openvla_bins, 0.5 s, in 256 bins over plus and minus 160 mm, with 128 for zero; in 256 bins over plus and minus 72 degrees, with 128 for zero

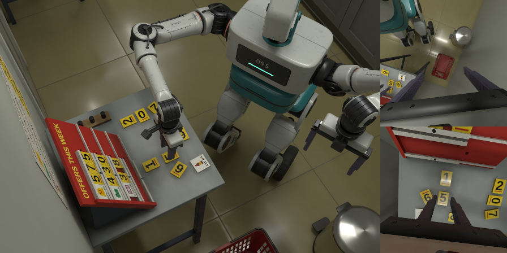R -79 84 1564, -6 51 86, -46 -78 43, 45. L 402 91 1284, -2 49 87, 83 49 -26, 128. Camera 1464, 2 -49 -87

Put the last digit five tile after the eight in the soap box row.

132 129 133 129 130 127 89 128 128 128 128 128 128 255
